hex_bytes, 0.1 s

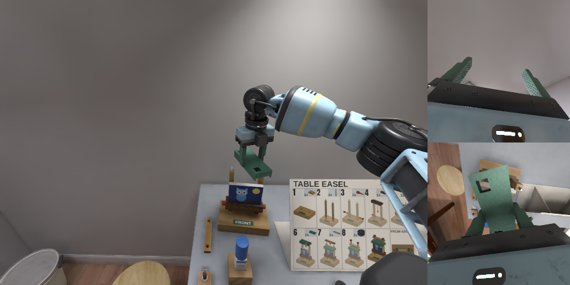R 127 332 506, 0 100 0, 95 0 32, 58. L -482 -121 289, -4 4 100, -75 66 -5, 110. Base. Camera 655, 0 46 89, 100 0 0

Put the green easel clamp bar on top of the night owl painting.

8158028127FC7FC96C8FD800800800800800800000800800800
